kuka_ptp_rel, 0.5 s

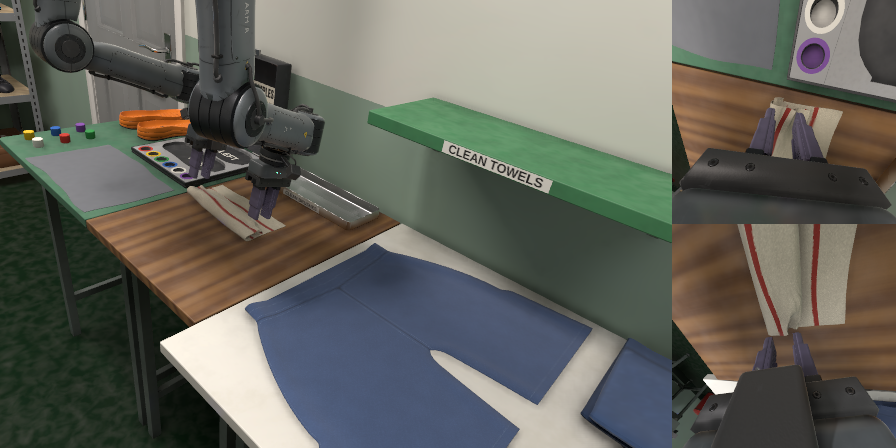R joints -3 1 -19 78 -65 -86 -5, 261 -77 883, -24 0 -97, 97 -3 -24, 26. L joints -11 1 -3 87 -47 -90 -41, 267 179 883, -24 1 -97, 97 -2 -24, 26. Torso joints 696. Base. Camera -375 -827 1426, 67 55 -49, 68 -72 12

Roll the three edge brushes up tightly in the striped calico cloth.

R: PTP_REL {A1 -0.36, A2 19.06, A3 -28.31, A4 15.63, A5 26.39, A6 11.23, A7 3.82}
R: GRIP(30.4)
L: PTP_REL {A1 -8.39, A2 18.14, A3 -18.66, A4 12.69, A5 16.89, A6 16.37, A7 6.18}
L: GRIP(30.2)
